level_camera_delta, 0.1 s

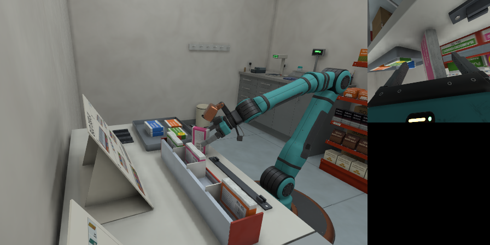R 101 387 913, -79 61 5, -7 0 -100, 110. Base. Camera 455, 1 33 94, 100 -3 0

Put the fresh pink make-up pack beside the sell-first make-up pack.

R500500498502520511461 B500500500
